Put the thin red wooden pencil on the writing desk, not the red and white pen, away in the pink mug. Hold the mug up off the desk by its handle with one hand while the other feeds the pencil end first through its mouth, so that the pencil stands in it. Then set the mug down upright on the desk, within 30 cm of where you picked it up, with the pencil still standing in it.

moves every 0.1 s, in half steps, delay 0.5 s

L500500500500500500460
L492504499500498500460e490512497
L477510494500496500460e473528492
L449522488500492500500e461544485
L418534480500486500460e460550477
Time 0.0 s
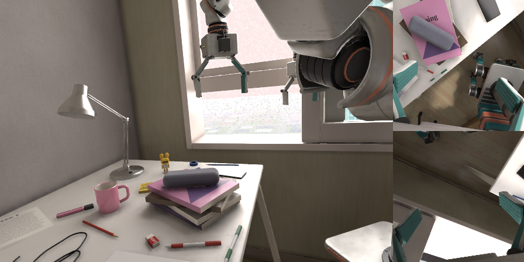C509 R612521489500600500404500473144e696456492 L519503425500600500596500527144e516424341

L394544474500482500460e464552475
L379550471500478500460e468550476
L373554470500478502460e472548480
L369556468498478502484e473546484
L369556466498478502500e473544490
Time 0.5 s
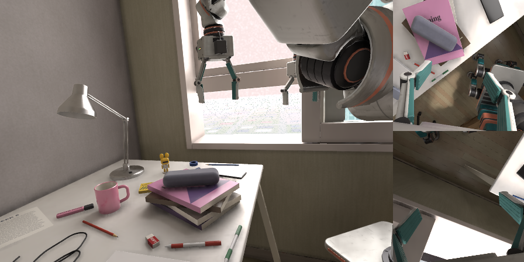C509 R612521489500600500404500473144e696456492 L512506423500600500595500531089e511430339

L369554468498476502500e474542496
L369554468500476502500
L369554468500476502500
L369554468500478502500
L369556468498478504500
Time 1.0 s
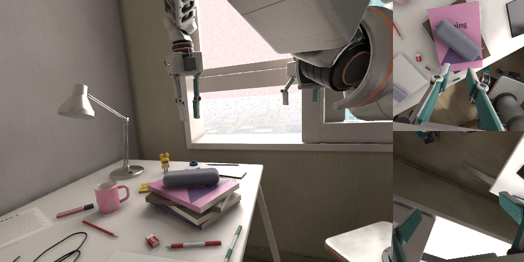C509 R612521489500600500404500473144e696456492 L487517417501600500589499545033e504441335

L369556466498478504500
L369558466498476504500
L371562468500476502500
L373566470500476502500
L381576471500478502500
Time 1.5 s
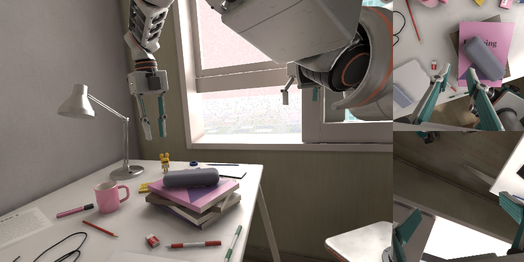C509 R612521489500600500404500473144e696456492 L460529410502600500580499559033e498450336

L388586475500478504500
L402600478500478504500
L414612481500476504500
L432622483498478502500
L451626488498480502500
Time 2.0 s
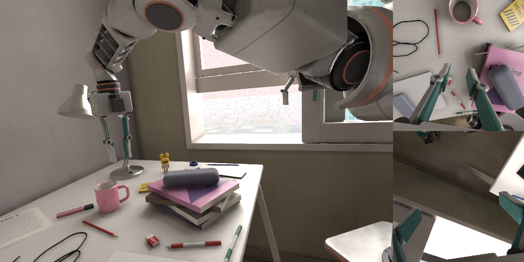C509 R612521489500600500404500473144e696456492 L433542404502600500569499572034e490463343

L469612492500484502500
L484586497500490504500
L492552501
L496526500
hold
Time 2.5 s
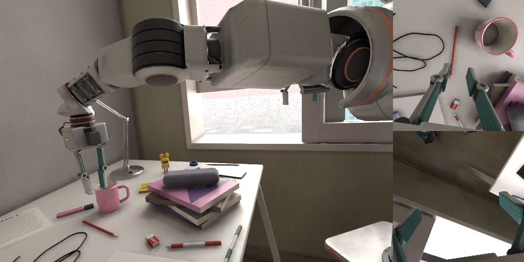C509 R612521489500600500404500473144e696456492 L417565399502600500557499582033e484487351

hold
hold
hold
L500506500
L498516500
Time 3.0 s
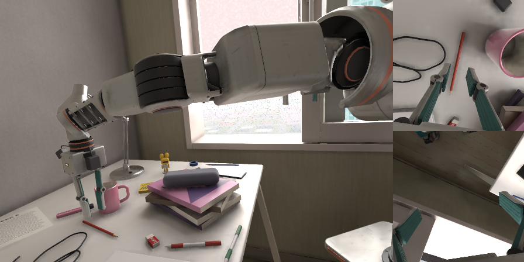C509 R612521489500600500404500473144e696456492 L415577399500600500554500584033e484495353

L496532498
L494544498
L494548498
L496546498
L496536500
L496526500
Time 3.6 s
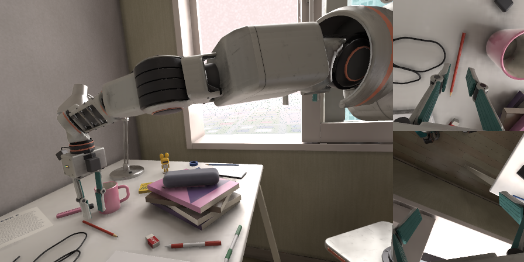C509 R612521489500600500404500473144e696456492 L415579399500600500554500584033e484496354

L498516500
L498508500
L500504500
hold
hold
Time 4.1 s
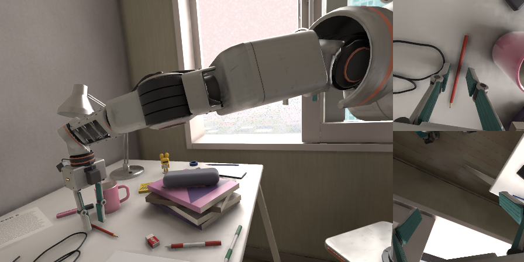C509 R612521489500600500404500473144e696456492 L414587399500600500554500584033e484503356

L500500500500498500466
hold
L500500500
hold
hold
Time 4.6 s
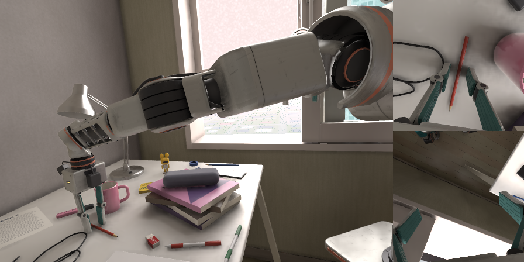C509 R612521489500600500404500473144e696456492 L413589399500600500554500584033e484504357

hold
hold
hold
R494502496498498502460 L500486500
R487502491498498506460 L500468500
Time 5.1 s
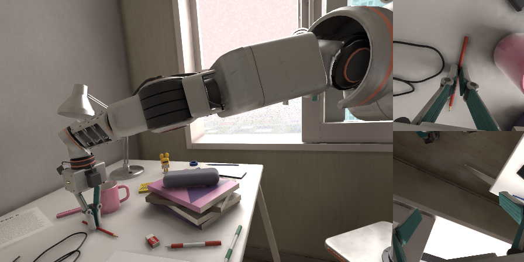C509 R612521489500600500404500473144e696456492 L413589399500600500553500585005e484504357

R475506482495496510460 L502432500498500498500
R466508473493494517460 L506404502498498496500
R455510467492490521460 L514382505498496494500
R451512466492490523460 L525376508495494492500
R449512464490490523460 L541378515495494492500
R449512464490490523472 L558388522495492492500
R449512464490490523500 L579406530495492492500
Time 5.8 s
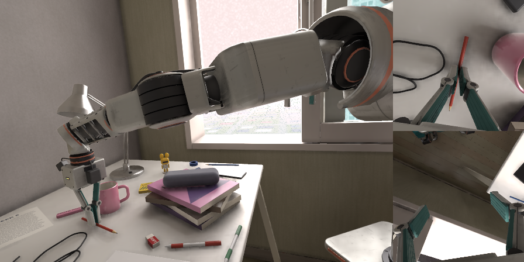C509 R609522487496600498404496471104e696458493 L414582399500600500553500585005e484499355

R449510462490488525500 L597424537495492490500e510432473
R449510462490490525500 L612446543497494490500e510440475
R449510462490490525500 L620464547497494488500e512452477
R449512464490490523500 L626478548497494488500e511454485
R449512464490490523500 L628488550497492488500e509466489
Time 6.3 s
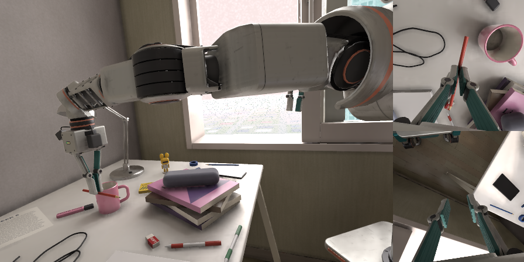C509 R599524480481598491408479465034e695467495 L421557402504600497549501587005e484485351

R447510464490490523500 L628492552497492490500
R449510464492490525500 L628494552497492490500
R449510462492490525500 L628494552497494490500
R451512464490490525500 L628496552497494490500
R449510464490490523500 L628496552497494490500e493516515
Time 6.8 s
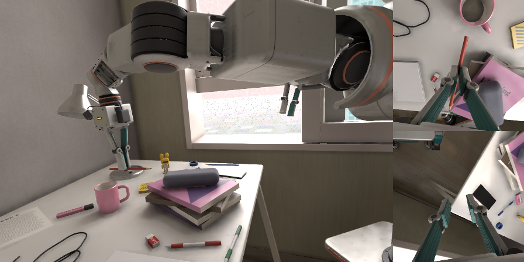C509 R588527472467593482416462461034e693476497 L444547411509599494545501589005e487473346

R449510464490490523500 L626496552497492490500
R451510466492490521500 L620496549497492490500
R455510467492490521500 L610496546497494490500
R457508469492490521500 L608494544499494490500e495494535
R457508467492492521500 L610494546499494490500e499460544
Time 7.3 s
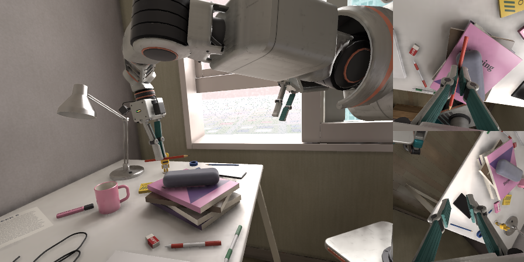C509 R578529464453584473427446458034e690487497 L470546422515599492541501591005e487471348

R455510465492492523500 L616494549499494490500e506430554
R453510464490490523500 L622494553499492490500e509428565
R451512464490490523500 L624496552499492490500e512436571
R451510466490490523500 L622494551499492490500e516438573
R457508467492492521500 L608494546499494492500e515450567
